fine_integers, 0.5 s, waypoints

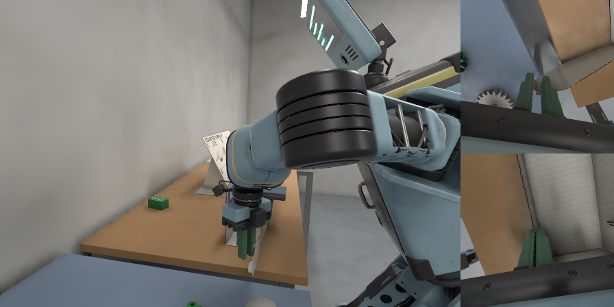R 383 -14 34, 0 30 -95, 100 -1 0, 1. L 394 261 73, 0 1 -100, -57 -82 0, 13. Base. Camera 281 831 407, 26 -95 -17, -96 -27 2
38306,-1397,3363,-20691,-20497,-3138,113,39391,26102,7313,-29968,9287,100,1287,0,0,0

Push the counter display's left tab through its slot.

38302,-1477,3141,-20726,-20503,-3087,32,35870,24743,9846,-30903,5462,78,0,-14,12,-1
